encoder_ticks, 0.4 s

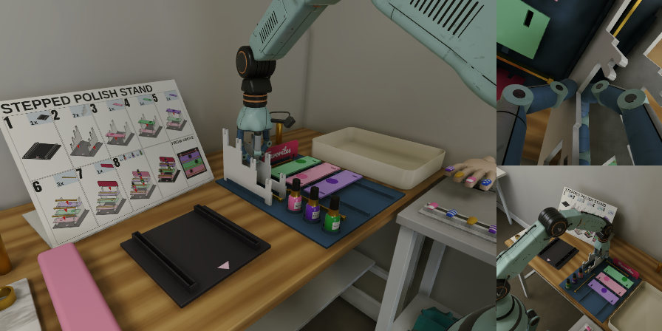R joints 4 43 73 1 54 -103, 584 -46 74, -1 0 -100, -13 99 0, 0, tips 0 -11 144, 3 4 142, -5 4 143. Torso joints 222. Base. Camera -47 385 393, 77 -50 -40, -54 -84 1
2098,2539,2882,2061,2663,880,0,0,-11,144,3,4,142,-5,4,143,222,0,0,2048

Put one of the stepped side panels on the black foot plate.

2098,2509,2877,2060,2698,880,32,0,16,125,-25,-15,114,24,-14,114,222,0,0,2048
